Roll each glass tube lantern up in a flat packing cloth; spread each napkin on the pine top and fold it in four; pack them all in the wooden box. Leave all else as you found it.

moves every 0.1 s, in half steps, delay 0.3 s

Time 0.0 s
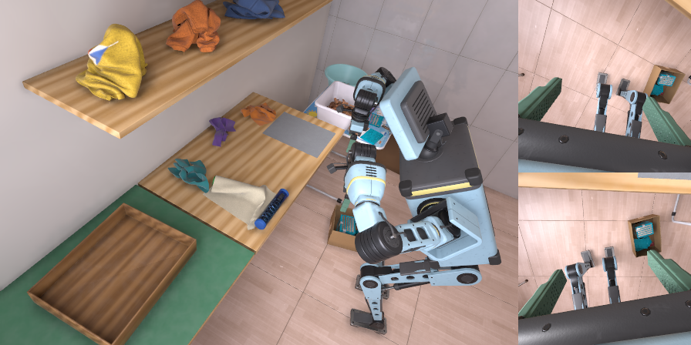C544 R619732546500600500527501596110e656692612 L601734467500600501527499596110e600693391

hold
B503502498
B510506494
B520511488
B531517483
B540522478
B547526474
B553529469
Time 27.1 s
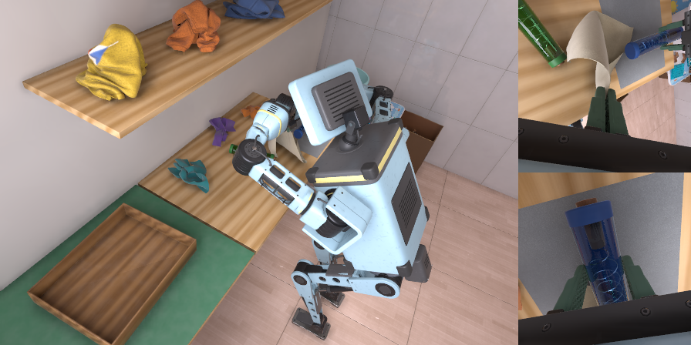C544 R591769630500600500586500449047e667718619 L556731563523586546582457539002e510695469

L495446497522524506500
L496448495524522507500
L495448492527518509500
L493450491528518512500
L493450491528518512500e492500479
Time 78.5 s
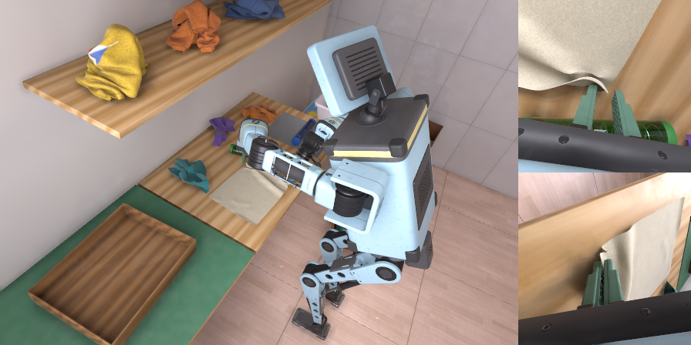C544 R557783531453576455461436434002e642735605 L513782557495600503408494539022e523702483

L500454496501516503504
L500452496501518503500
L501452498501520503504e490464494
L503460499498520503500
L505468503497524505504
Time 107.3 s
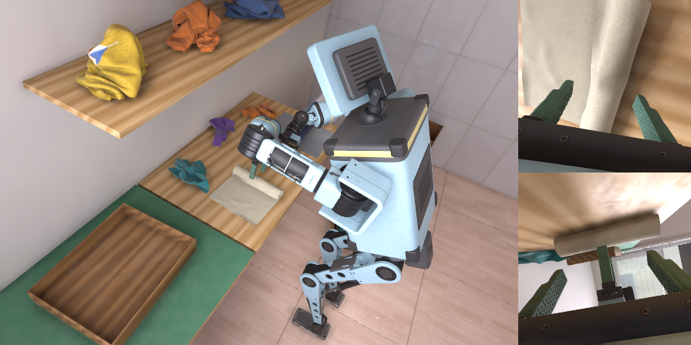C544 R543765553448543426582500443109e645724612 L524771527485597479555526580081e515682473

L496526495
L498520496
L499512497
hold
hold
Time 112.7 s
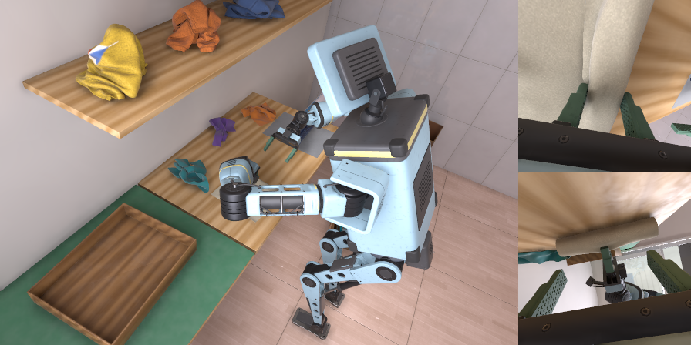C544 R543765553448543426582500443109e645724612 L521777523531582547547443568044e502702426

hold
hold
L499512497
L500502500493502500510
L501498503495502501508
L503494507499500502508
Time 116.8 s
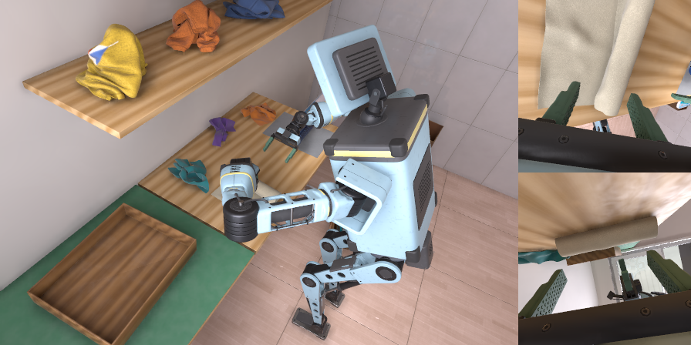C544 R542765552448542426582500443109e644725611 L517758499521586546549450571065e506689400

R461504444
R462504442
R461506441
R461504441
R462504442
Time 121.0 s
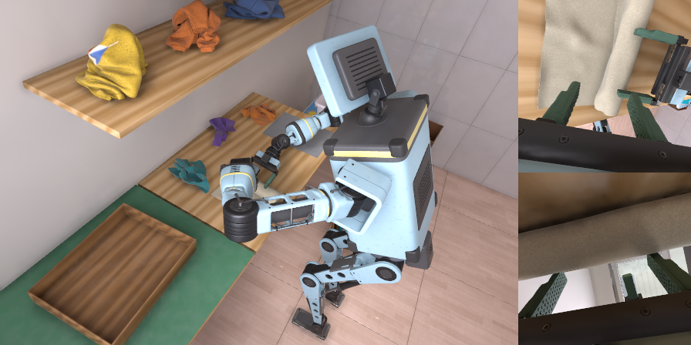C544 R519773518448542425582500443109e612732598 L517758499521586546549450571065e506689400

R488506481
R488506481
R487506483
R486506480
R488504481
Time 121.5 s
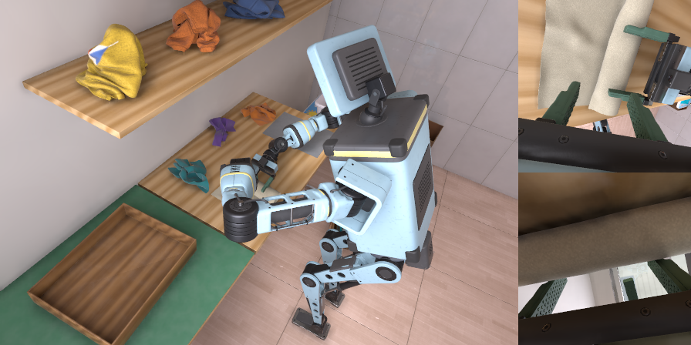C544 R516775513449543426582500443109e608733594 L517758499521586546549450571065e506689400

R491502488
R494502494
hold
hold
hold
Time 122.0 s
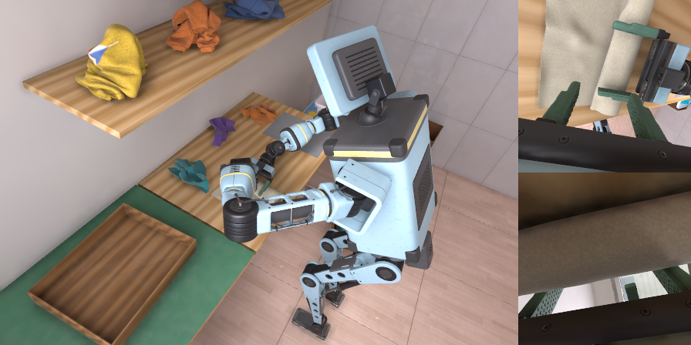C544 R513776510449543426582500443109e605734591 L517758499521586546549450571065e506689400

R500502500
R502504501
R502506504
R503506507
R505504508
R508502510
R509502512
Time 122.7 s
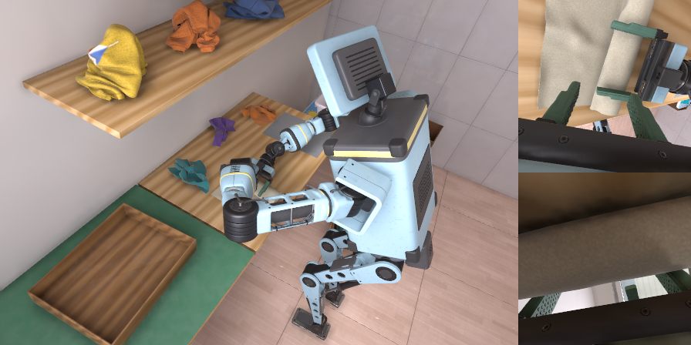C544 R513777510449543426582501443109e605734591 L517758499521586546549450571065e506689400

R510500515
R510500515
R510500515
R511500513
R511500513
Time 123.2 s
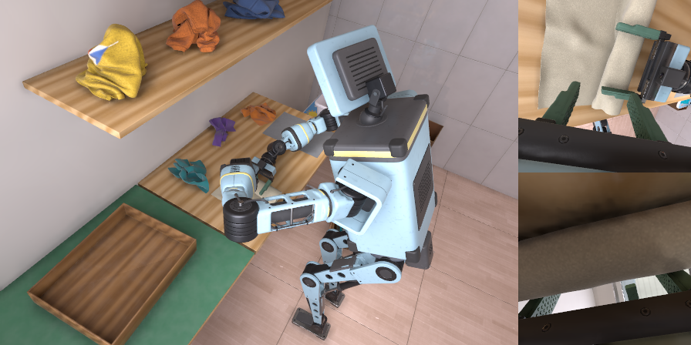C544 R515777512448542426582500443109e608735592 L517758499521586546549450571065e506689400

R508502510
R505502508
hold
hold
hold
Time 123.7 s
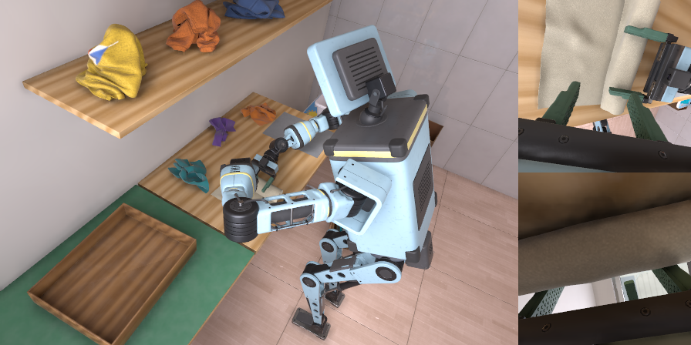C544 R518776516448542426582500443109e611734595 L517758499521586546549450571065e506689400

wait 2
R500500500
R499494497
R499484497
R502476501
R513474513501500498500
R526476527
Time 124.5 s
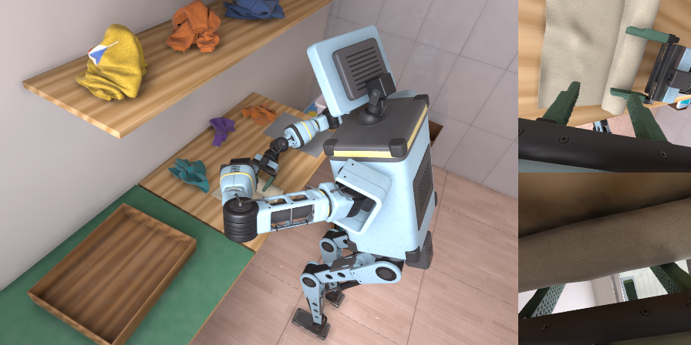C544 R518775516449543426582500443109e611734595 L517758499521586546549450571065e506689400

R535476542503500499500
R543476549504498498500
R544476552504498498500e546468539
R545476553504500498500
R546478551
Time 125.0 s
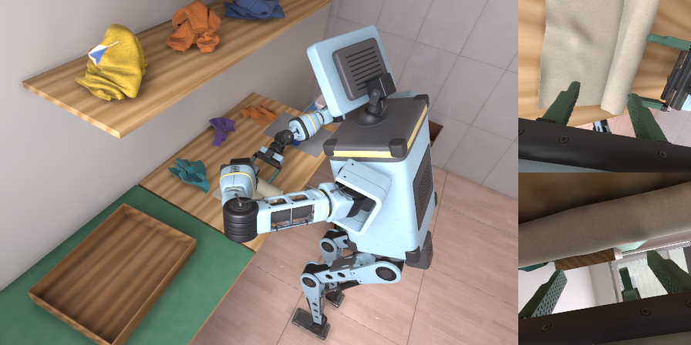C544 R524768523449544427582500443109e615728602 L517758499521586546549450571065e506689400

R545476553502500497500
R545478553502498497500
R544476552503498499500
R543478549504500498500
R540478545
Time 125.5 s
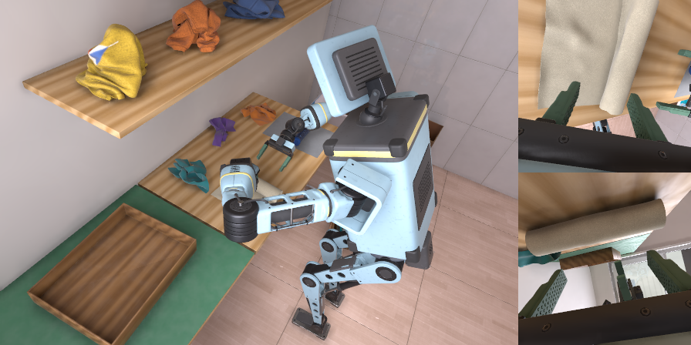C544 R536762537450548428582500443109e629720611 L517758499521586546549450571065e506689400

R529484534
R519492523501498498500
R510496511
hold
hold
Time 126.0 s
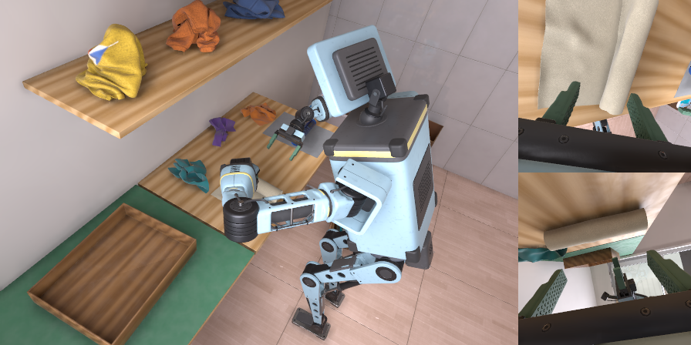C544 R546756549451550429582500443109e644715615 L517758499521586546549450571065e506689400

hold
L502502508496500502503
L503506518490500505500
L505510531481500508500
L505512543474500512500
L505512550470502515500
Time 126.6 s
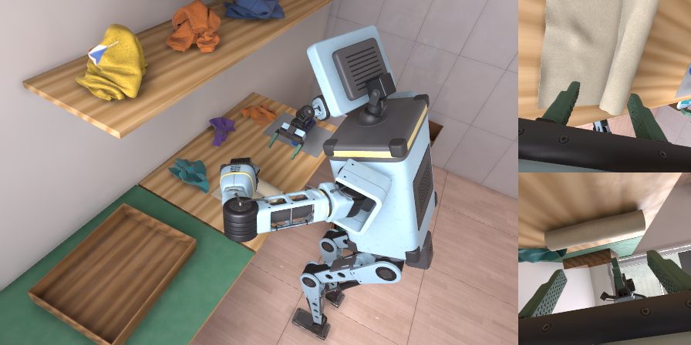C544 R547756549451550429583500444109e645714616 L517758500520587545550451572068e506689401

L507512551470502515503e489474615
L509514552470502515500e499478623
L507512551470502515500e508480622
L509514547467500515500
L508514545469500516500
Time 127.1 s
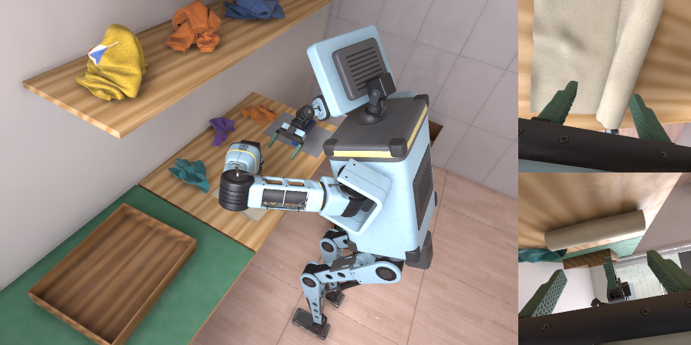C544 R547756549451551429583500444109e645714616 L518762511511597524554474580071e501684426

L510522538471502517500
L508522533473500519500
L509524528473500519500
L509526524476500516500
L503526514484500511500
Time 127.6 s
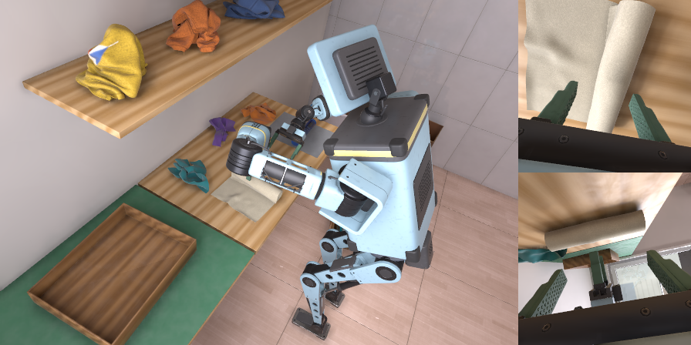C544 R547756549451550429583500444109e645714616 L521766523496600495557506582071e507682457

L500528504491500507500
L497528498
L495530492499500502500
L495530492e501512503
L496526495e501508503
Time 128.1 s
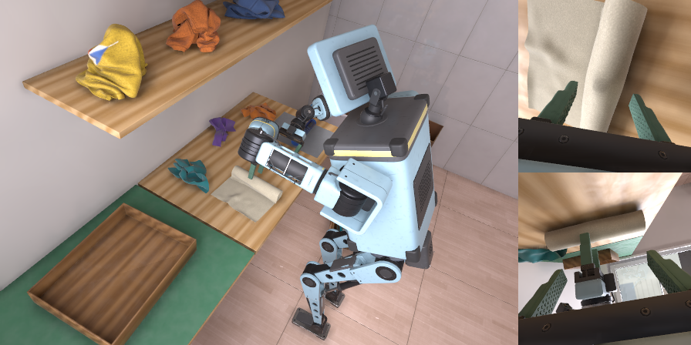C544 R547756549451550429583500444109e645714616 L522773528484596477554528579071e515686474

L498518496
L498512496
hold
hold
L500500500
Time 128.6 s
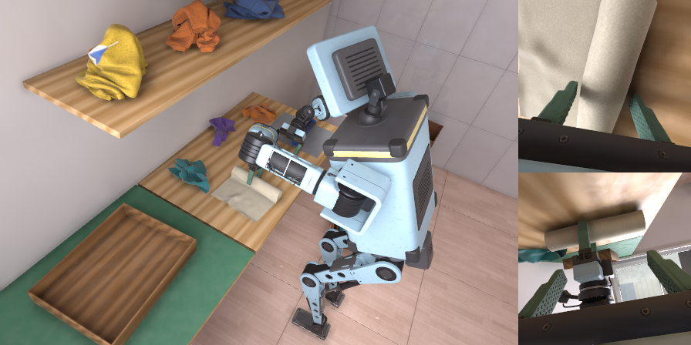C544 R547756549451550429583500444109e645714616 L521780527483596476554529579071e515690474

hold
L500500500500500500495
L502502501
L501502503
L502502504500500500495
hold
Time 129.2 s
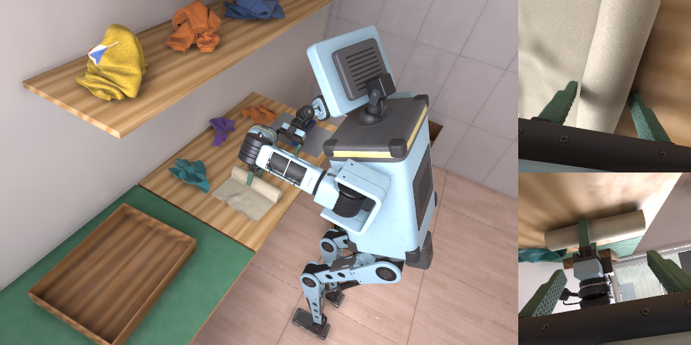C544 R547756549451550429583500444109e645714616 L521781526483596476554529579066e515690474

L502500501500500500494
hold
L500500500500500500495
hold
L500500500500500500495
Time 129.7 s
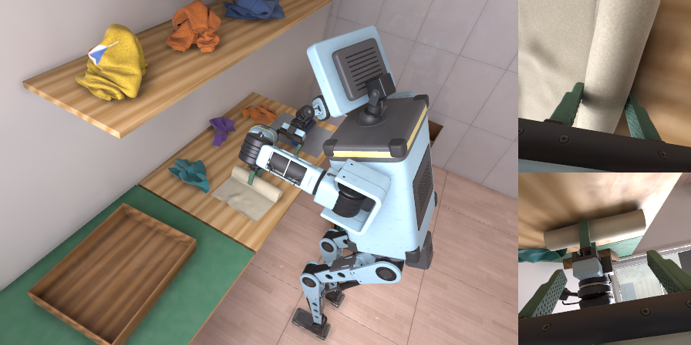C544 R547756549451550429583500444109e645714616 L521781527483596476554529579055e515691475

hold
L500500500500500500495
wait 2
L500500500504500498500
L498500499508500495500
L498500499512500491500
L499500497516500489500
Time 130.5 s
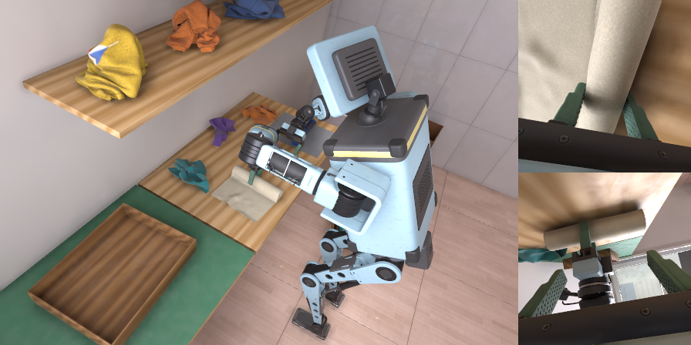C544 R547756549451550429583500444109e645714616 L521781527483596476554529579049e515691474

L498500496520500486500
L498500496521500485500
L498500496521500485500
L498500496520500486500
L498500496522500487500e482504452
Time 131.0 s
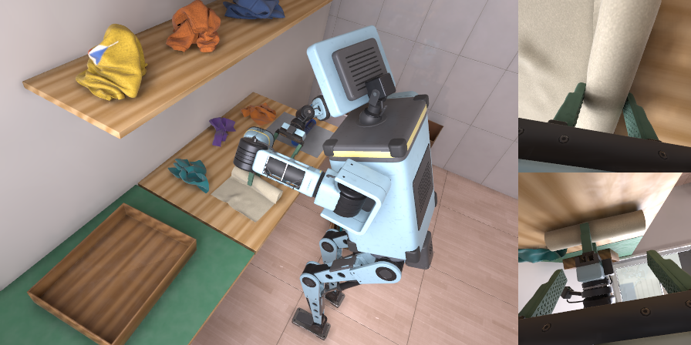C544 R547756549451550429583500444109e645714616 L521781527492599488556514582049e510691466

L498500496523500486500
L498500496521500485500
L498500496521500485500
L499500497520500486500
L499500497520500486500
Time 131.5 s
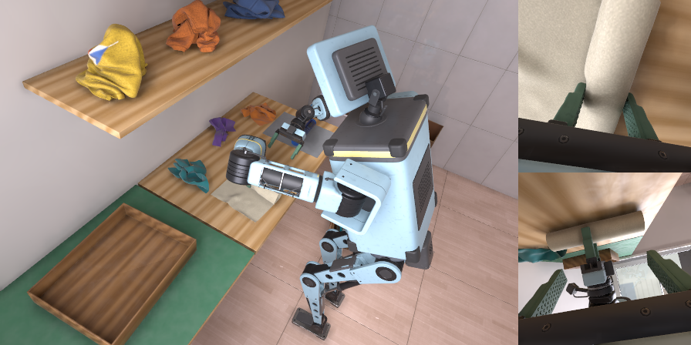C544 R547756549451550429583500444109e645714616 L520781526505600508556490582049e505693453

L498500496523500486500
L498498496523500486500
L498498496520500486500
L499500497517500487500e500516465
L498500499513500489500
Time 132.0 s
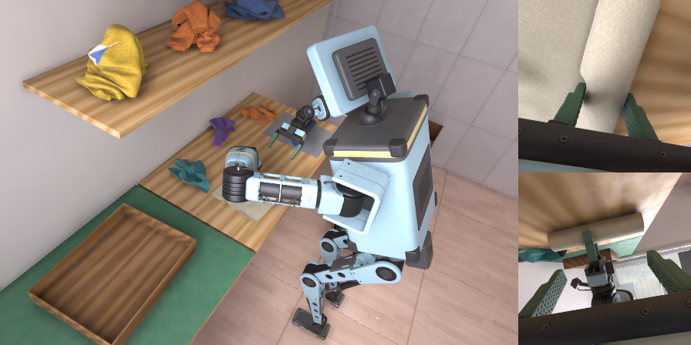C544 R547756549451550429583500444109e645714616 L520781525519594528554467578050e502698439

L498500499509500493500
hold
L500500500503500499500
hold
hold
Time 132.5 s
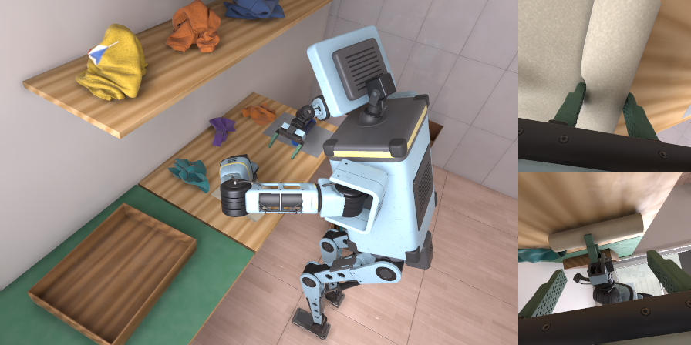C544 R547756549451550429583500444109e645714616 L519780524528587541549451572049e502703431

L502500501500500500510
L503500502500500500512
L504498505
hold
L502502501
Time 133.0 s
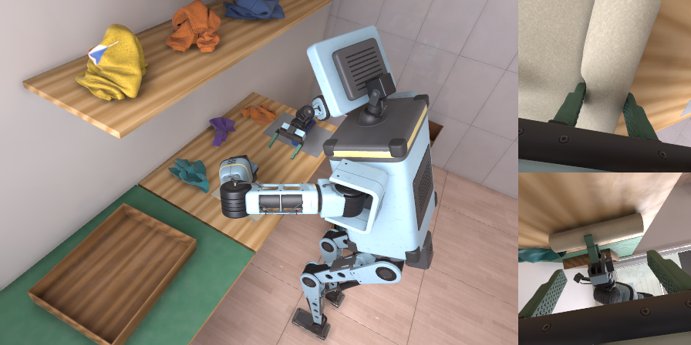C544 R547756549451550429583500444109e645714616 L519780524528586542549450571050e502703430

hold
hold
hold
L498498499
L498494496500500500503
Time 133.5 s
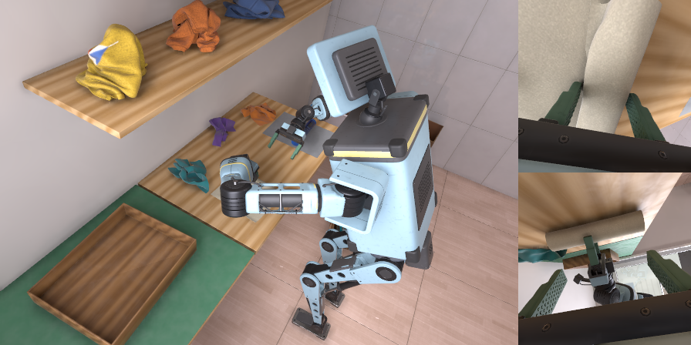C544 R547756549451550429583500444109e645714616 L520780525528587542549450571061e502703431

L495484492500500500503
L493476491500500500504
L493468491500496500500
L493462491500492500503
L491454492500488500500
L492452493501486498504e498466480
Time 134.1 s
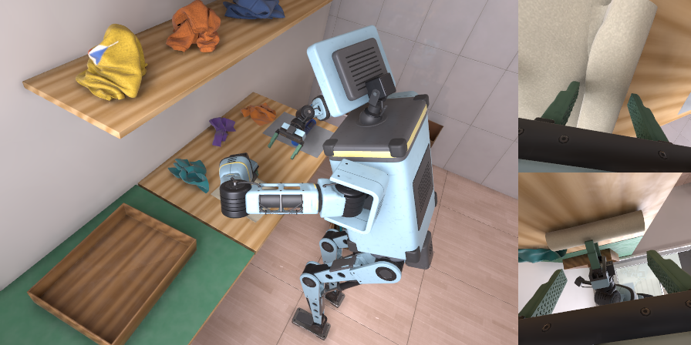C544 R547756549451550429583500444109e645714616 L519777524528587542549450571066e502701429

L494456494500484496500
L496464495498484492503
L499480495498482485500
L502490497497480477503
L504500498497480475500
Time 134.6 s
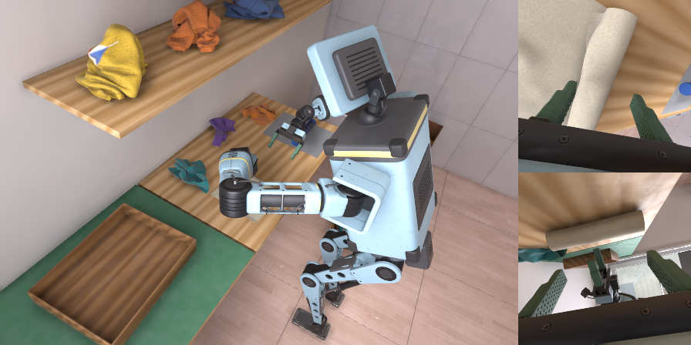C544 R547756549451550429583500444109e645714616 L517765522524586545540449576073e501694424

L504502498498482473503
L504502498498482473500
L503502495496480472503
L504502498496480472500
L504502498498480473503
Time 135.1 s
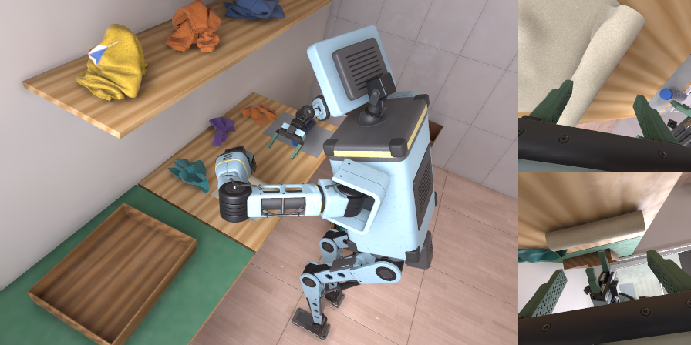C544 R547756549451550429583500444109e645714616 L517762521533582547516446583082e502696421

L502502497498480473500
L502502497498480473503
L504502498498482473500
L503500499497482475503e502510492
L503502499495480474500
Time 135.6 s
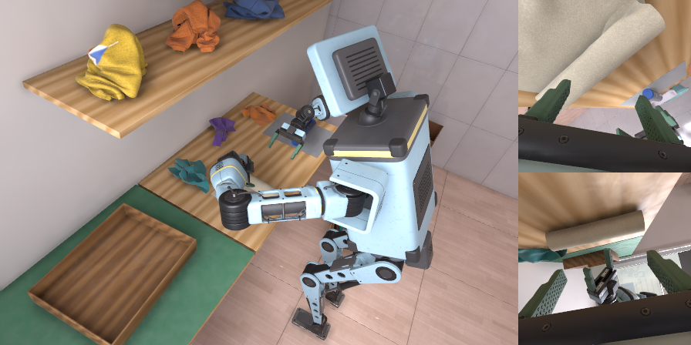C544 R547756549451550429583500444109e645714616 L518763520545572552483449584091e503702417

L501502498498480473503
L501500498498480473500
L501502498498480473503
L501500498498480473500
L501502498498482473503
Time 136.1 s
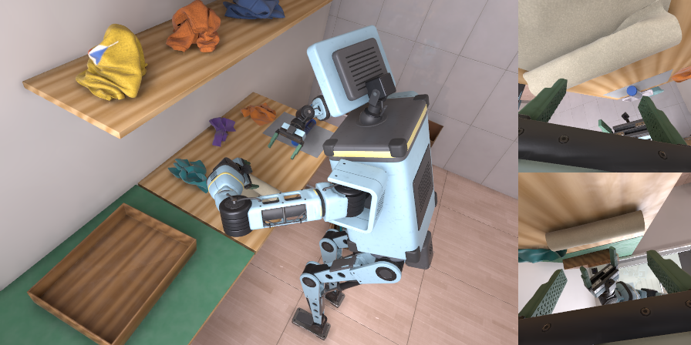C544 R547756549451550429583500444109e645714616 L519763519551563558459458581097e504705415

L501502498498482473500
L501500498496480472503
L499500497495480474500
L501502498497480475503e512524484
L500500500498482476500
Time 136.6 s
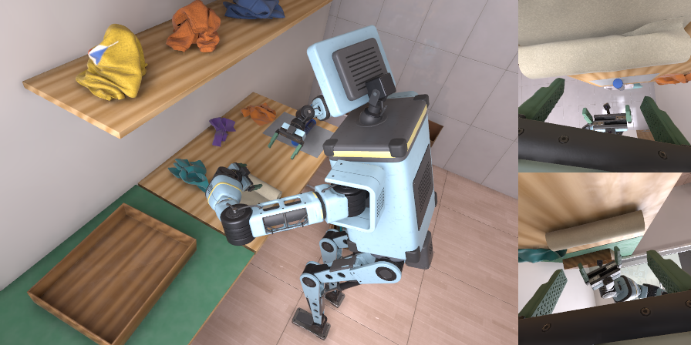C544 R547756549451550429583500444109e645714616 L519763519555551566436475572103e506711411

L501502498498482476500e516532481
L498502499497486482500
L501502498498492487500e511520490
hold
L500502500
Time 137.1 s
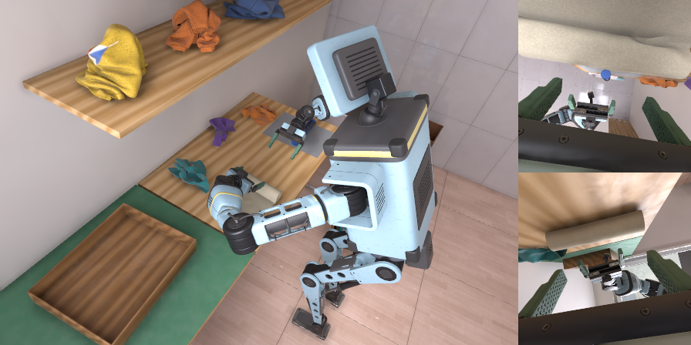C544 R547756549451550429583500444109e645714616 L519763519553540575420494560109e509717407

hold
hold
L504502505
L509504512
L516508524
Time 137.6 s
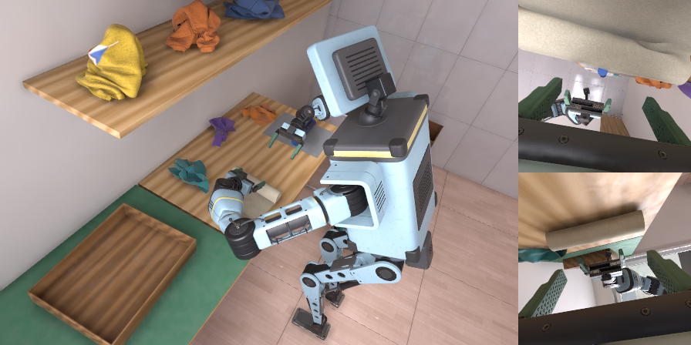C544 R547756549451550429583500444109e645714616 L519764518553537576418500557109e510719406

L521512531
L523514535
L524514538
L526514539
L526516539
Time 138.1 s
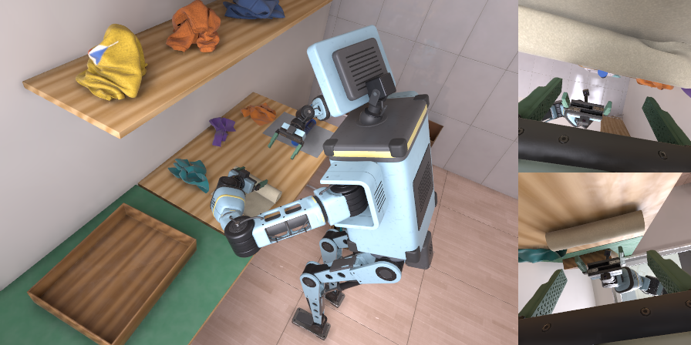C544 R547756549451550429583500444109e645714616 L522765523553537576418499557109e510721409

L524516538500498500500
L525514536
L520514528
L514516520
L505518508
